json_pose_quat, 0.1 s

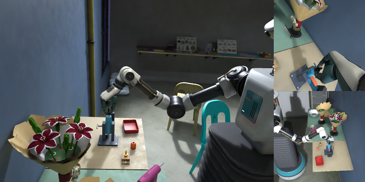R 630 -295 196, -1 -1 -100, 93 38 -1, 5, tips 15 33 124, 15 61 126, 7 44 66, -10 41 58, -22 40 53. Base. Camera 602 582 697, -12 -91 -39, -99 10 7
{"arm": {"position": [0.630, -0.295, 0.196], "rotation": [0.000, 0.558, 0.830, -0.007], "gripper": 0.005, "thumb": [0.015, 0.033, 0.124], "index": [0.015, 0.061, 0.126], "middle": [0.007, 0.044, 0.066], "ring": [-0.010, 0.041, 0.058], "little": [-0.022, 0.040, 0.053]}, "base": [0.000, 0.000, 0.000]}

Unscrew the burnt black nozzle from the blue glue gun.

{"arm": {"position": [0.630, -0.295, 0.197], "rotation": [-0.001, 0.343, 0.939, -0.004], "gripper": 0.000, "thumb": [0.016, 0.046, 0.120], "index": [0.018, 0.047, 0.121], "middle": [0.007, 0.044, 0.065], "ring": [-0.010, 0.041, 0.057], "little": [-0.021, 0.041, 0.052]}}
